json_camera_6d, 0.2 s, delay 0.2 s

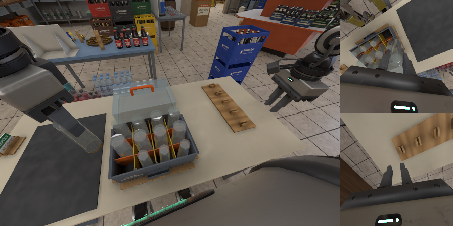R 359 -26 397, 0 63 77, -4 -77 63, 22. L -198 25 223, -1 63 77, -91 -33 26, 32. Base. Head -19 50. Camera 461, 0 -64 -77
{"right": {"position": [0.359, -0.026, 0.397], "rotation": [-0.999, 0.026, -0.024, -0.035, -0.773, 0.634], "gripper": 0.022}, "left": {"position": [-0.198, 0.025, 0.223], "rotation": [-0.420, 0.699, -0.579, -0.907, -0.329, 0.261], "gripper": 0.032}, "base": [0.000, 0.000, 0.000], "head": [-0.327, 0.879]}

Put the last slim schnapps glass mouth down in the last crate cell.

{"right": {"position": [0.359, -0.026, 0.397], "rotation": [-0.999, 0.026, -0.025, -0.035, -0.773, 0.634], "gripper": 0.022}, "left": {"position": [-0.146, 0.071, 0.246], "rotation": [-0.420, 0.700, -0.578, -0.908, -0.324, 0.268], "gripper": 0.022}, "base": [0.000, 0.000, 0.000], "head": [-0.327, 0.879]}
